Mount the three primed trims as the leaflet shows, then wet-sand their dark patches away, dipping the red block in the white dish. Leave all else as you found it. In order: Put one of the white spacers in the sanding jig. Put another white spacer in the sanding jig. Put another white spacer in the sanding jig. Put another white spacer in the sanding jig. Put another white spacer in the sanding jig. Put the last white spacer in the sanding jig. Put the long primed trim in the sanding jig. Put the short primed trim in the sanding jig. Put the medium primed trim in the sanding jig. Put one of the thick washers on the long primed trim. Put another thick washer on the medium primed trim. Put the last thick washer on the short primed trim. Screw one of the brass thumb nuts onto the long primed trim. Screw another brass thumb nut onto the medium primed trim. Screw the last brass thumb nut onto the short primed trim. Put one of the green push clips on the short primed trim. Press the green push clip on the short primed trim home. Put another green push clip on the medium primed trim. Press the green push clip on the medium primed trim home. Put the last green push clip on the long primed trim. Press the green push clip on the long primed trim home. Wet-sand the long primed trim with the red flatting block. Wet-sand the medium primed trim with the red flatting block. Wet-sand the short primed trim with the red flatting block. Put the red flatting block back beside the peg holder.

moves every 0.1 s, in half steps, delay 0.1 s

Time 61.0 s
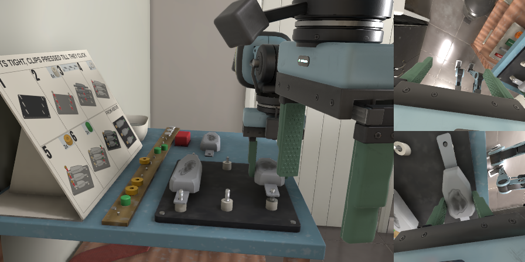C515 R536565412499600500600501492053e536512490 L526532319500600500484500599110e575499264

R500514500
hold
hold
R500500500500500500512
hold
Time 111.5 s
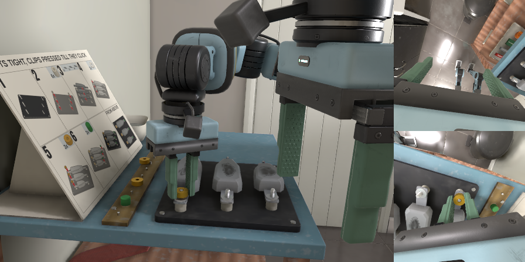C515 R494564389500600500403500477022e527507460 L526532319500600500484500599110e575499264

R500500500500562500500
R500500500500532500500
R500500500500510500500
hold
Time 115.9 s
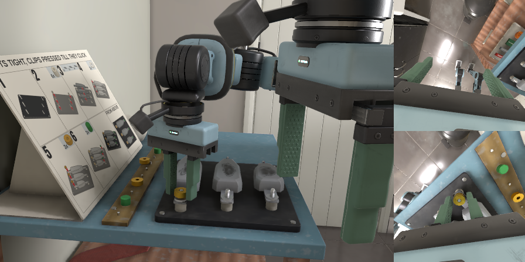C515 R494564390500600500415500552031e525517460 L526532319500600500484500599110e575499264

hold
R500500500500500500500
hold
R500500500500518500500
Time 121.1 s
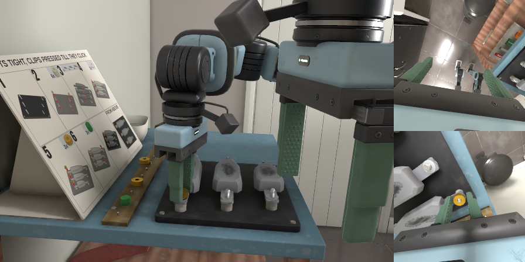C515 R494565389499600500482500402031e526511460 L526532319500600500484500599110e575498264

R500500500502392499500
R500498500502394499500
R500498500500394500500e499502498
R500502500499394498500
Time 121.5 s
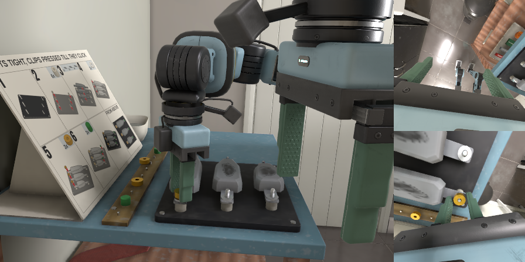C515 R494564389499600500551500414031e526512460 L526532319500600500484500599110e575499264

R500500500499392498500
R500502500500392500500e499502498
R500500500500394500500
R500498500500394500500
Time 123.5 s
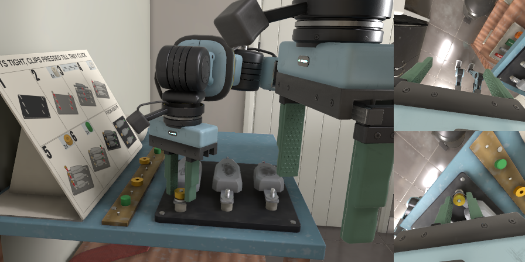C515 R494565390500600500421500562031e525517460 L526532319500600500484500599110e575499264

hold
R500500500
hold
hold
hold
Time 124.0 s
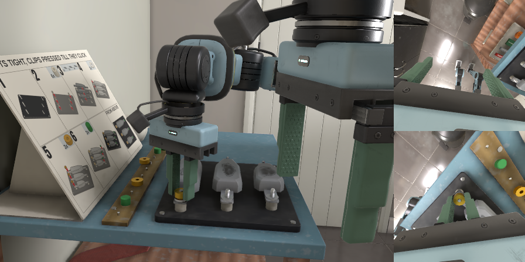C515 R494565390500600500421500561023e525517460 L526532319500600500484500599110e575499264

R500500500500534500500
R500500500500568500500e501494502
R500500500500590500500
R500500500500602500500
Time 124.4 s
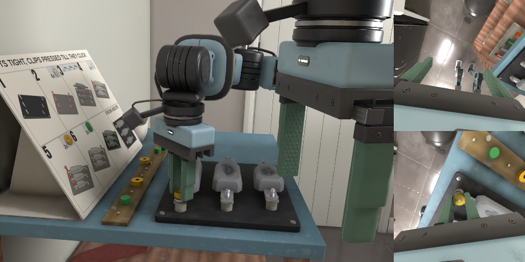C515 R494565389500600500454500589023e525516460 L526532319500600500484500599110e575499264

R500500500500608500500e501494502
R500500500500608500500
R500500500500608500500
R500500500500610500500e501492502
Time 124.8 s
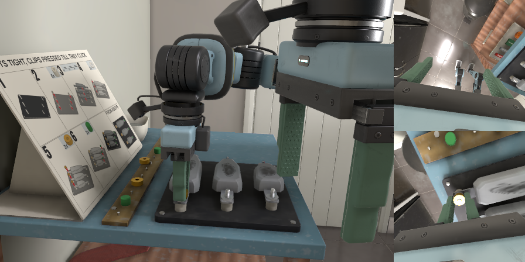C515 R494565389500600500533500594023e525516460 L526532319500600500484500599110e575499264

R500500500500610500500
R500500500500608500500
R500500500501608502500e501496502
R500500500501608502500
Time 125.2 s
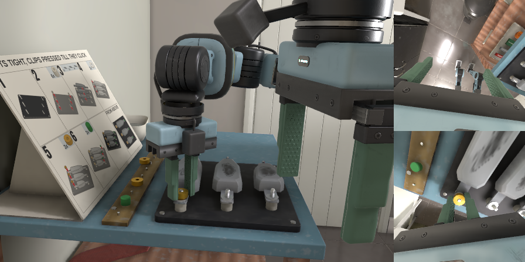C515 R494565389500600500587500549023e525515460 L526532319500600500484500599110e575499264

R500500500500608500500e501494502
R500500500500610500500
R500500500500610500500e501494502
R500500500501608502500
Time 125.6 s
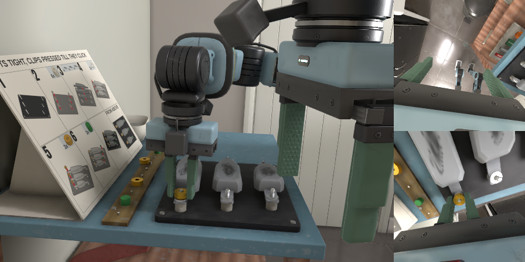C515 R494565389500600500591500459023e526513460 L526532319500600500484500599110e575499264

R500500500501608502500e501490497
R500500500500608500500
R500500500500608500500e501490497
R500500500500608500500
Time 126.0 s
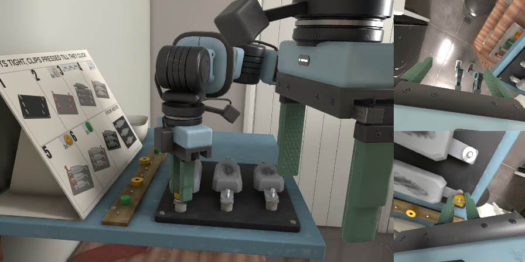C515 R494565389500600500532500405023e526512460 L526532319500600500484500599110e575499264

R500500500501610502500
R500500500501610502500e502488499
R500500500500610500500
R500500500500612500500
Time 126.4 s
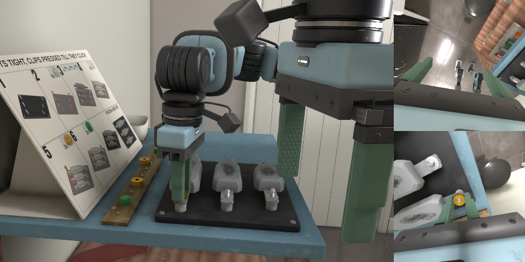C515 R494565389500600500454500411024e526510460 L526532319500600500484500599110e575499264

R498500501500612500500e501490497
R498500501501606502500
R500500500501586502500
R502500499500564500500
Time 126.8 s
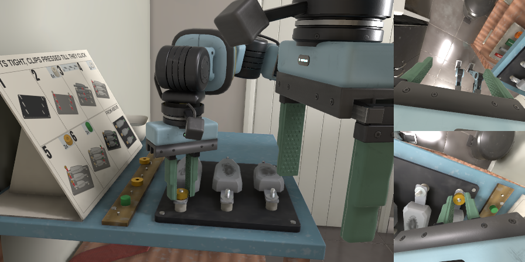C515 R494565390500600501408500461024e526508460 L526532319500600500484500599110e575498264

R500500500500536500500
hold
hold
R500500500500502500510
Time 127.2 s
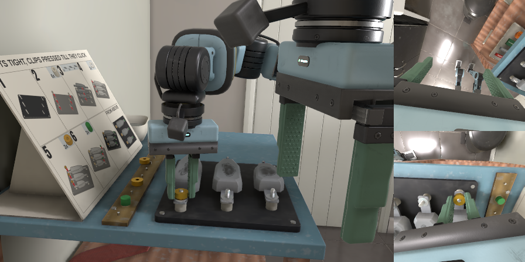C515 R494565389500600501402500481024e526508459 L526532319500600500484500599110e575499264

hold
hold
hold
R500496500
R498480501500494500500
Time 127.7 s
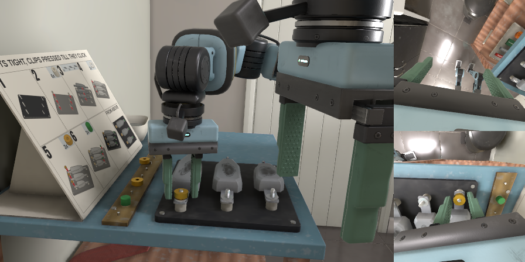C515 R494565389500600501402500482034e526508459 L526532319500600500484500599110e575499264

R496466505500482500500
R485468517500452500500e504488509
R474480530500420500500e503496515
R470490535500402500500e501502516
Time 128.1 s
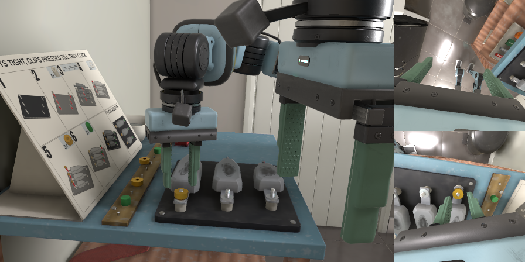C515 R493559391500600500407500465034e527506460 L526532319500600500484500599110e575499264

R469494533500398500500e500508514
R471498532500398500500e500510514
R474502532502396499500e500510514
R472500531500396500500e501508512
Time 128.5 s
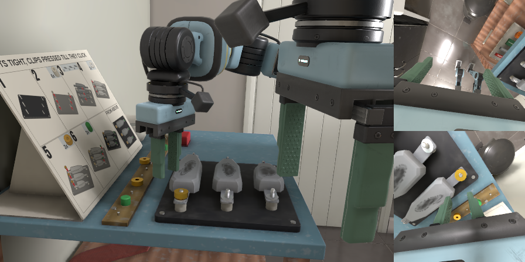C515 R486558398499600500456500410034e527508464 L526532319500600500484500599110e575499264

R474500530499396498500e502512513
R474500530500396500500e500506510
R472500531500398500500
R472500531500400500500
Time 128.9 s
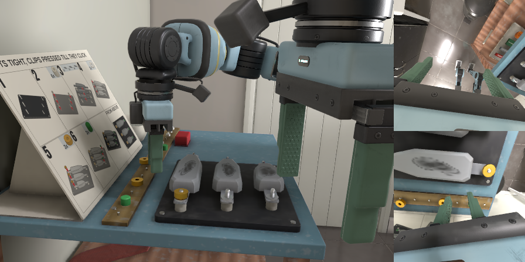C515 R480558405500600499533500406034e527510467 L526532319500600500484500599110e575499264

R474502532500400500500
R472508533500400500500e502504506
R470512535500402500500 Le498496501
R476518526501424502500
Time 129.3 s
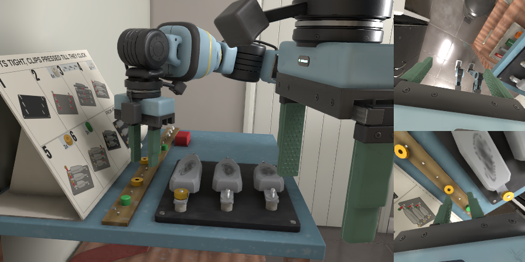C515 R474559412500600499589499454034e527512468 L526532319500600500484500599110e575499264

R485532517503454501500
R491518508500480500500
R499510503500494500500
hold
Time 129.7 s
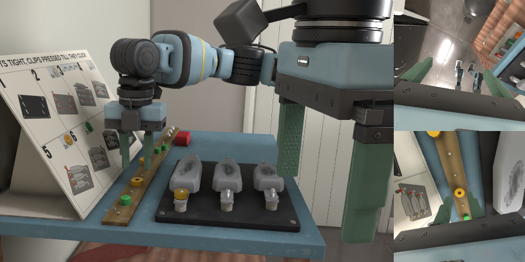C515 R470563417500600500600500491034e527515469 L526532319500600500484500599110e575499264

hold
R500518500
R500534500
R500536500
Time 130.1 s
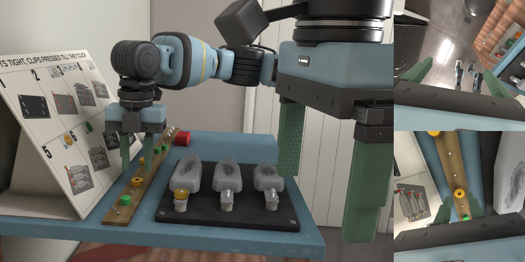C515 R470566416500600500600500492034e527517469 L526532319500600500484500599110e575499264

R500528500
R500518500
R500508500500500500466
hold
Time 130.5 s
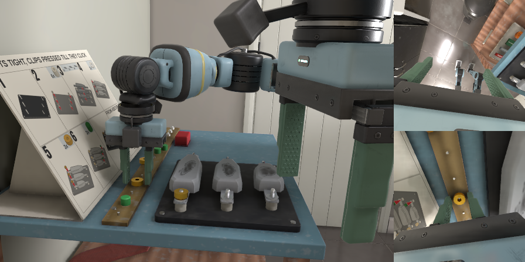C515 R470571417500600500600500492034e527519469 L526532319500600500484500599110e575499264

hold
hold
R500496500
R500478500e503482501
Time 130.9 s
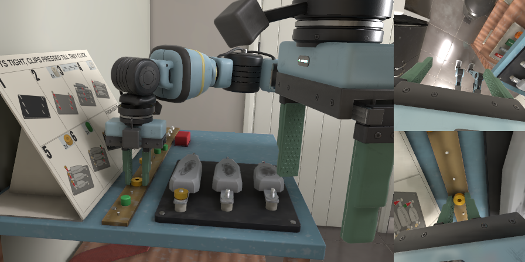C515 R470571417500600500600500492024e527519469 L526532319500600500484500599110e575499264

R502458499500494500500
R513442491500458500500
R529440483500420500500
R544452475500404500500e504480509
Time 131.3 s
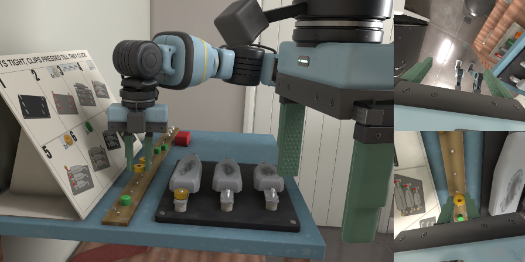C515 R473562415500600500599500514024e527515469 L526532319500600500484500599110e575499264

R553474471500402500500e505484511
R556490469499400498500e504494509 Le500500500
R555496467499400498500e502500506
R555506470502400499500e499508503
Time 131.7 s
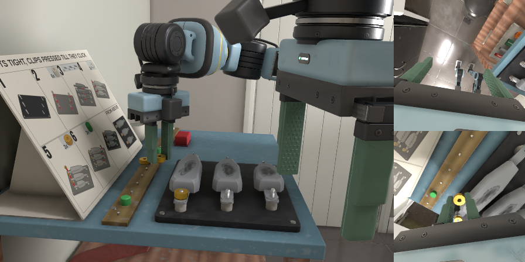C515 R486557408500600500555500584024e528512472 L526533319500600500484500599110e575499264

R552496470500398500500
R554500469499400498500
R554500469499400498500e497502492
R555500467502400499500e498496489
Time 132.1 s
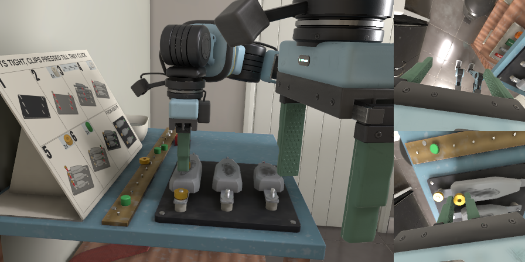C515 R496557402500600500491500600024e528513472 L526532319500600500484500599110e575499264

R558500468500400500500e497500488
R563502465499402498500e495506486
R561504466499408498500e495504482
R547510473500438500500
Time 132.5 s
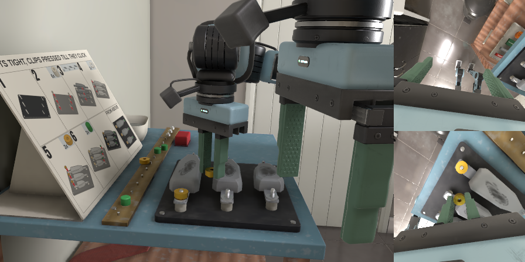C515 R509557395500600500425500566024e528513469 L526533319500600500484500599110e575499264

R528514484500472500500
R513512494501490497500
hold
R498500501500500500500
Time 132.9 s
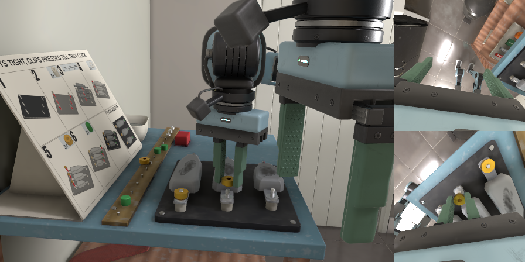C515 R514559392501600501413500549024e527514467 L526532319500600500484500599110e575499264

hold
R500500500
R499506498500490500500
R499512498500480500500
R500514500500478500500
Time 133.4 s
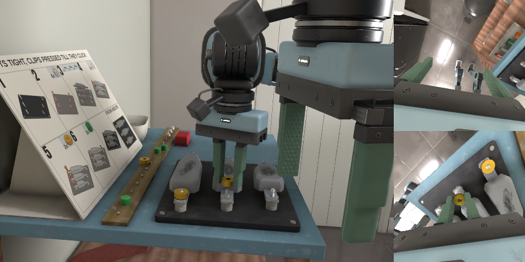C515 R514560392500600501410500544024e527515467 L526532319500600500484500599110e575499264

R500512500500478500500
R500512500500480500500
R500514500500486500500
R500510500
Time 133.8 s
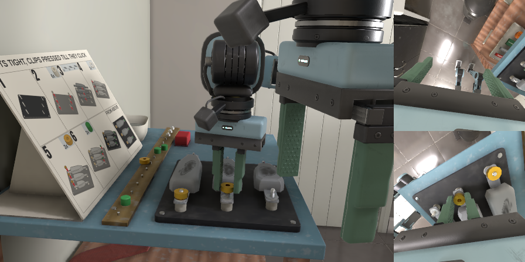C515 R514563392500600501404500529024e527517467 L526532319500600500484500599110e575499264

R500504500498504501500
R500502500500532500500
R500502500500566500500e501490502
R500502500500590500500
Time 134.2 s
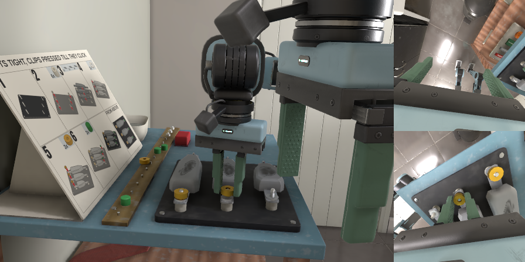C515 R514564392500600500407500538024e527518467 L526532319500600500484500599110e575499264

R500502500500604500500
R500502500500608500500
R500502500500608500500e501490502
R500502500501610502500
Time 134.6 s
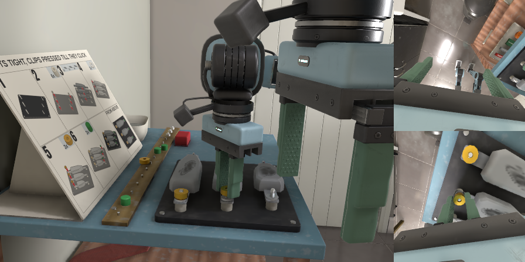C515 R514564392500600500457500590024e527517468 L526532319500600500484500599110e575499264

R500502500501610502500
R500502500500610500500e501492502
R500502500500610500500
R500502500500610500500
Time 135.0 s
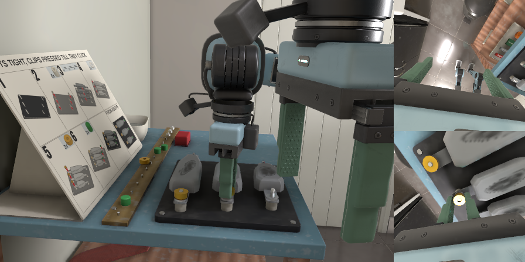C515 R514564392500600500538500592024e527514468 L526532319500600500484500599110e575499264

R500502500500610500500e501492502
R500502500500610500500
R500502500500608500500
R500502500500608500500e501492497
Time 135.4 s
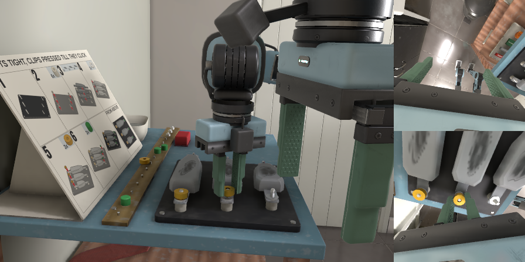C515 R514564392500600500597500524024e527513468 L526532319500600500484500599110e575499264

R500502500500610500500
R500502500500610500500
R500502500500610500500e502486499
R499502498500610500500
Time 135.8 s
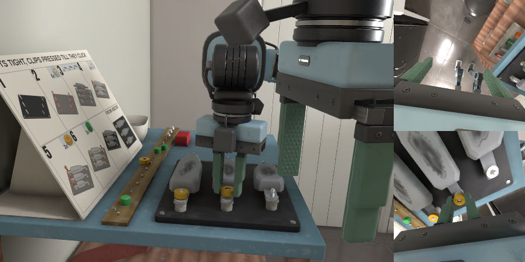C515 R514564392500600500583500445024e528510468 L526532319500600500484500599110e575499264

R498502501501610502500
R498502501501610502500e500490500
R498502501500610500500
R498502501500610500500e502486496
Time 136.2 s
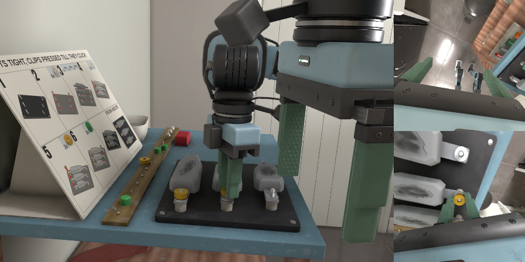C515 R514564392499600500515500401024e528508468 L526532319500600500484500599110e575499264

R498502501501610502500
R498502501500610500500
R498502501500608500500e503488501
R498502501500610500500
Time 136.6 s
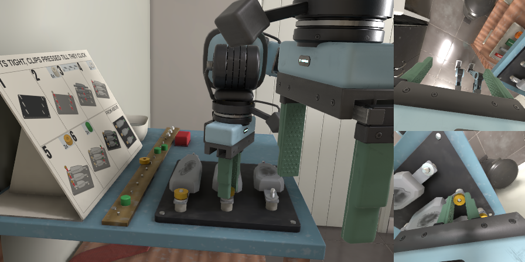C515 R514564391500600500437500422024e528506468 L526532319500600500484500599110e575499264

R498502501501606502500
R498502501501586502500
R498502501500560500500e503488501
R498502501500532500500
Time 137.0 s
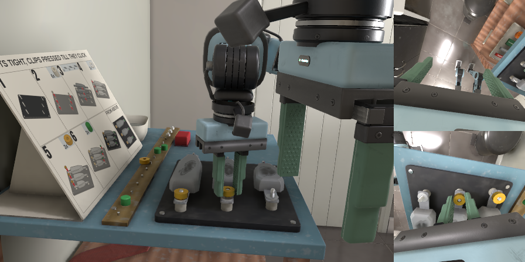C515 R514564391499600500403499476024e528504467 L526532319500600500484500599110e575499264

hold
hold
hold
R499502503500500500510
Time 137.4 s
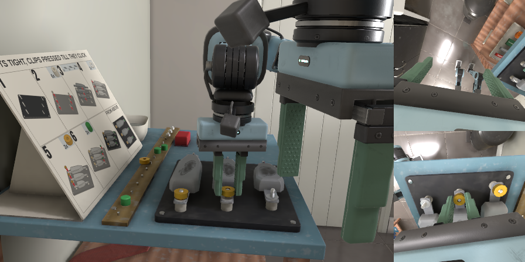C515 R514564391500600500401500490024e529503467 L526532319500600500484500599110e575499264

R499502503500500500507
hold
hold
R501500497500482500500
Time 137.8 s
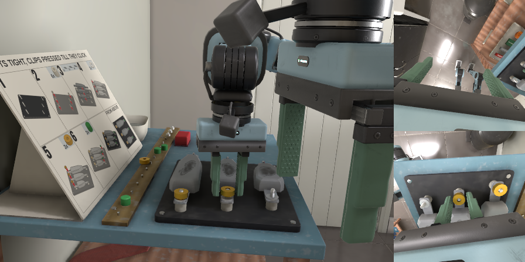C515 R514564392500600500400500490031e529503468 L526532319500600500484500599110e575499264

R499500498500450500500
R500500500500422500500
R500500500500402500500e498508501
R500500500500394500500
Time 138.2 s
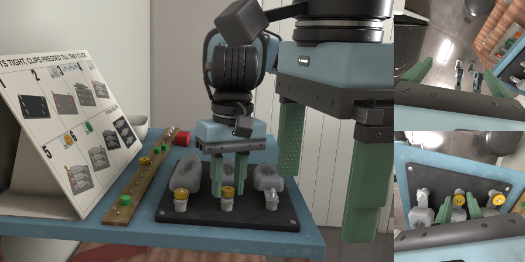C515 R514564392500600500414500449031e528505468 L526532319500600500484500599110e575499264

R500500500500392500500
R500500500500390500500
R500500500500390500500e500504500
R500500500500392500500
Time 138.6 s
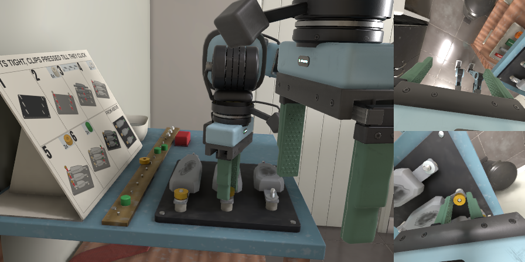C515 R514564392499600500479499402031e528508468 L526532319500600500484500599110e575499264

R500498500500392500500
R500500500500390500500
R500500500500390500500e498510497
R500502500500392500500
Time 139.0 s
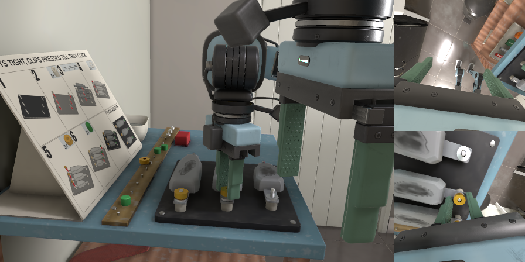C515 R514564392500600499558500419031e527511468 L526532319500600500484500599110e575499264

R500500500501392502500e499506498
R500500500501392502500
R500500500500390500500
R500502500502390499500e499506503
